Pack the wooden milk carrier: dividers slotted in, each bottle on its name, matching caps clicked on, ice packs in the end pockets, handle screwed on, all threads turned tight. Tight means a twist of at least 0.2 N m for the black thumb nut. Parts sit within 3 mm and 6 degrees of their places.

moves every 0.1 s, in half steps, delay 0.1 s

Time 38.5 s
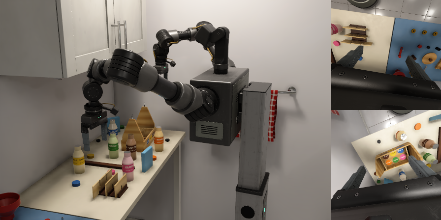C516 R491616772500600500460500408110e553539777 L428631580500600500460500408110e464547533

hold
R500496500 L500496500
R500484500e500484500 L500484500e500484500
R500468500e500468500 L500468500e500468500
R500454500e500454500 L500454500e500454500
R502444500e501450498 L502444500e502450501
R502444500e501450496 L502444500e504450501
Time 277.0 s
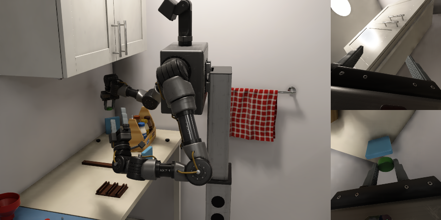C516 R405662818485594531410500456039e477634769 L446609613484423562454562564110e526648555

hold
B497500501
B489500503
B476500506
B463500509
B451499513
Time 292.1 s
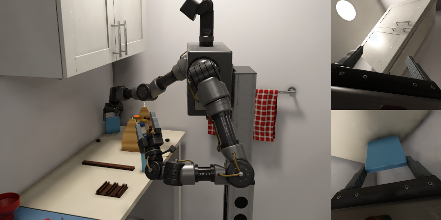C516 R408682827479589540411500454100e471620754 L474609597477423560447562558110e561648549

Re469458497
Re474458502
Re476460503
hold
hold
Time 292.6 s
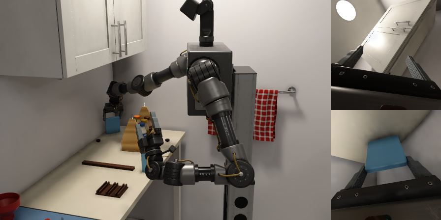C516 R408682827479589540411500454100e464610753 L474609597477423560447562558110e561648549

hold
R500492500
R501482498500502498500
R511462493500510500500
R522448487500520500500
R534442478500530500500
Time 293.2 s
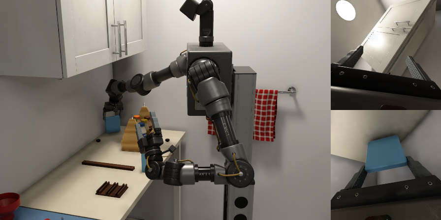C516 R408679826481590540410500456100e463608751 L474609598477423560447562558110e561648549

R537446475500536500500
R541452474500538500500e481488463
R542458476500538498500
R544460476500538498500
R543464472500538500500e485488469
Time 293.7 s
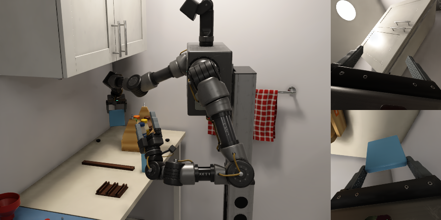C516 R418667820493590543401500484100e458607742 L474609598477423560447562558110e561648549

R544466469500538500500e483484463
R546472467500536500500e483484461
R542482470500530498500e488486464
R537496473500522498500e490492465
R525506482500516500500e494494475
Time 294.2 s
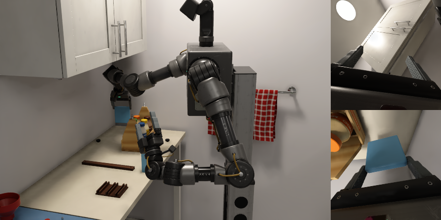C516 R427660814504590543401500511100e455604733 L474609598477423560447562558110e561648549

R514510491500510500500e496496484
hold
R501502498500502500500
hold
hold
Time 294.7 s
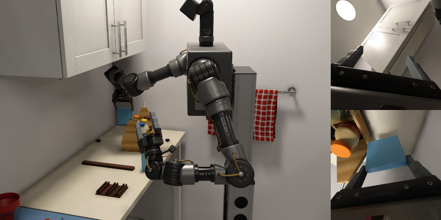C516 R432661811509590542402500521100e454603730 L474609598477423560447562558110e561648549

hold
R508498498
R516500498e499500486
R530500495502500500500e498502474
R541498491e498502466
R553498488e498502464
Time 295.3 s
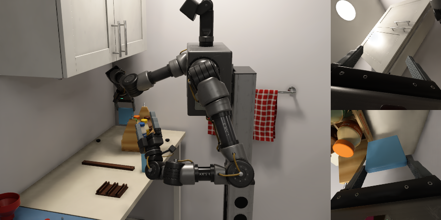C516 R434662810509590543402500521100e454603727 L474609598477423560447562558110e561648549

R557498487e498500466
R558498486e497498468
R558498486e497496470
R559500488e496492474
R557500491e495488481
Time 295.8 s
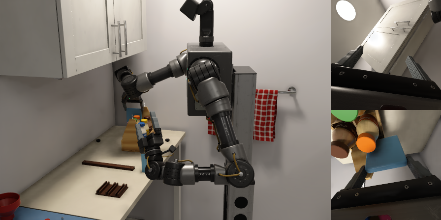C516 R448662807509590543402500521100e453604719 L474609598477423560447562558110e561648549

R550500493e495486487
R540500495e496492491
R534502496e499496494
R528504496e499496494
R520508497e499496494
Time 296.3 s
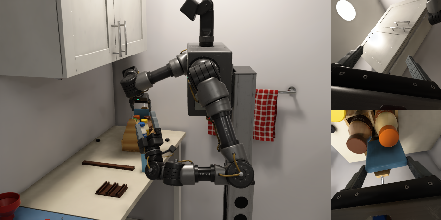C516 R460662805509590543402500521100e452602716 L474609598477423560447562558110e561648549

R512514497e497494497
R506518499
R502520500
R500518500
R500512500
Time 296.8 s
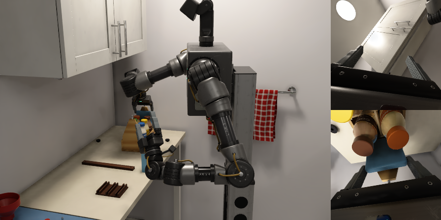C516 R463666805510590543402500521100e452602715 L474609598477423560447562558110e561648549

hold
hold
hold
R500510500
R500524500
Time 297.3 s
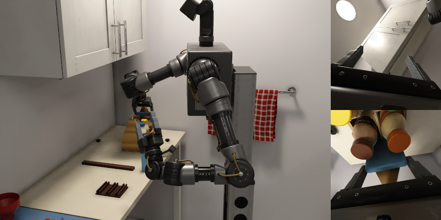C516 R463668805509590543402500521100e453603715 L474609598477423560447562558110e561648549

R500540500
R500546500
R500544500
R500536500
R501526498
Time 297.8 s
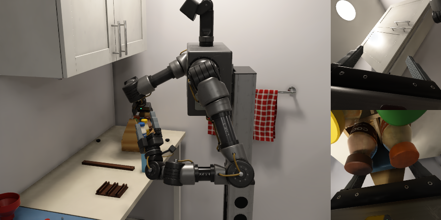C516 R462677805510590544402500521100e455608714 L474609597477423560447562558110e561648549

R501528498498500500510
hold
R501528498
hold
hold
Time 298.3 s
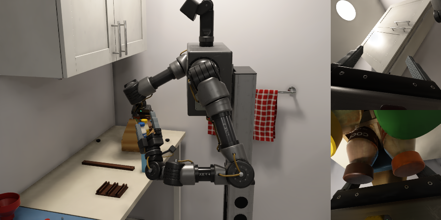C516 R462680805510589544402500522110e457611714 L474609598477423560447562558110e561648549

hold
R500498500
hold
R499498502
R500490500
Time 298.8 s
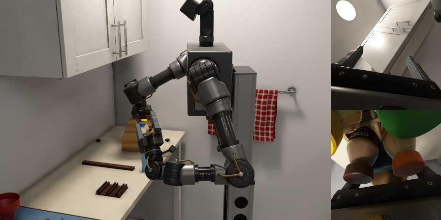C516 R463680805509590543402500521110e457611714 L474609598477423560447562558110e561648549

R500476500
R500456500
R500440500
R500434500500504500500
R498436499500510500500
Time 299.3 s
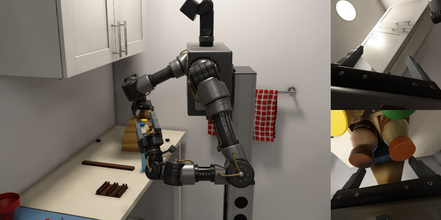C516 R463673805509590543402500521110e455607714 L474609598477423560447562558110e561648549

R492452492500522500500
R487470487500534500500
R479484482500540500500
R480492484500540500500
R478496487500534500500e490468509
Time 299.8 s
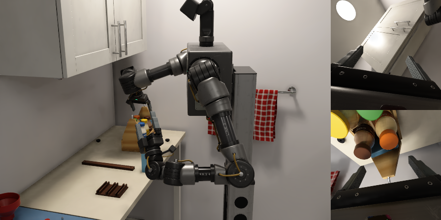C516 R460662802518590541409499541110e451597714 L474609597477423560447562558110e561648549

R482498492500526500500
R485498495500518500500
R491500498500510500500
R496500499500506500500
hold
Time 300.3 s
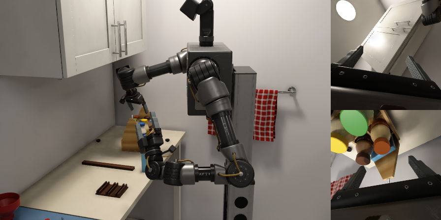C516 R456661800526590536420499560110e449592716 L474609598477423560447562558110e561648549

hold
hold
B496500502
B486500508
R502498500 B473500516
B459499524
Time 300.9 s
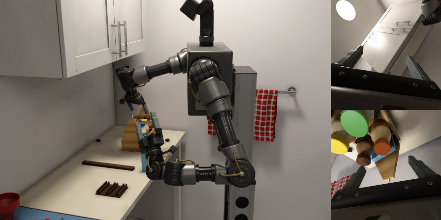C516 R456662800526590536420500560110e451592716 L476609597476424560447562558110e564648549

R510492498 L516496496 B448499530
R507494496 B440498535
B435498538
B434498539
B437498535
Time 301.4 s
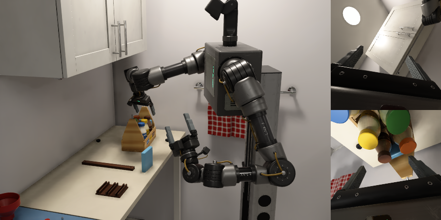C516 R468661787522590539414499550110e471592704 L510609588470423557440561552110e602648551

B441498534
B450498529
B461499521
B475499513
R495506503 B489500505
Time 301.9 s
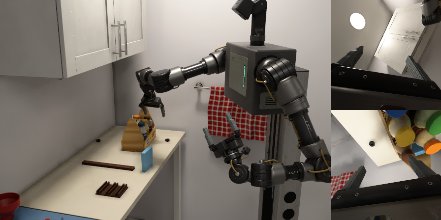C516 R480661778517590541409499541110e493592694 L544609584464423554435561545110e640648557

R492506502
hold
hold
hold
hold
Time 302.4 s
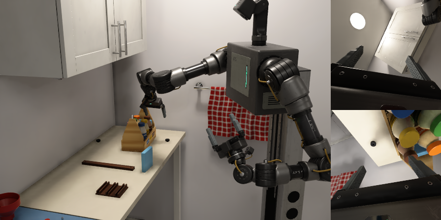C516 R482662777517590541408500540110e496592694 L547609584463424553435562544110e644648557

R497496488500504500500
R485498471500512500500
R475496446500522500500e495460479
R473494426500530500500e491442478
R472490414500538500500e494444481
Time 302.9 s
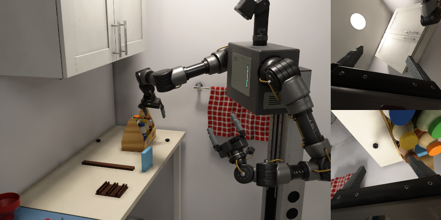C516 R480661772520590540412500547110e495589692 L548609584463423553435562544110e644648557

R478494415500540500500e495458489
R481498418500540500500e493452496
R483502418498540500500e494450499
R485504419498542500500e492458508
R490506422500540500500e492466510
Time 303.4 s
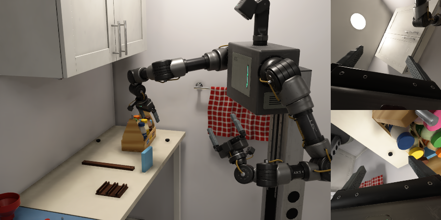C516 R475660751532590531432499573110e494576688 L548609584464423553435562544110e644648557

R493506424500540500500e493462514
R497506423498540500500e493466514
R497508423498542500500e494472518
R497508423498542500500
R497510423500540500500
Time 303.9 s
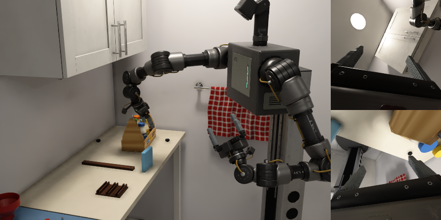C516 R473662731541590517462499592110e492567691 L548609584464423553435562544110e644648558

R498512422500540500500
R500512420500540500500
R500512418498542500500
R500514420498542500500
R501516418498542500500e504512493
